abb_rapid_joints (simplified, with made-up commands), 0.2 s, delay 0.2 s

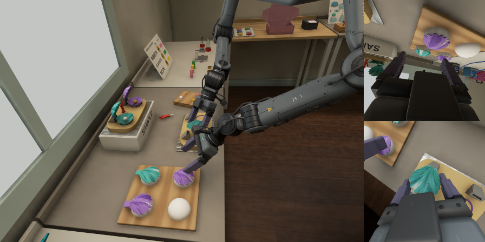R joints 9 9 -62 85 19 -53 38, 420 52 95, 53 20 -82, 19 -98 -11, 76. L joints 24 44 -68 83 2 -22 -118, 538 223 100, 69 -25 -68, 30 95 -4, 94. Torso joints 699. Base. Camera 716 748 690, -25 -76 -60, -93 37 -8
T_ROB_R: MoveAbsJ [9.1,9.5,-62.2,84.6,18.7,-53.3,38.0], v10, fine, tool0;
T_ROB_R: g_MoveTo 76.5;
T_ROB_L: MoveAbsJ [24.0,43.8,-68.3,83.1,2.2,-21.7,-117.7], v10, fine, tool0;
T_ROB_L: g_MoveTo 93.5;
Set_torso [698.8];
Set_base [0.0,0.0,0.0];

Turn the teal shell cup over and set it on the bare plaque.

T_ROB_R: MoveAbsJ [13.0,4.0,-72.1,75.3,32.7,-55.8,35.7], v200, fine, tool0;
T_ROB_R: g_MoveTo 75.0;
T_ROB_L: MoveAbsJ [26.6,40.1,-65.1,79.3,-10.0,-33.6,-109.4], v80, fine, tool0;
Set_base [-0.2,-0.1,0.0];
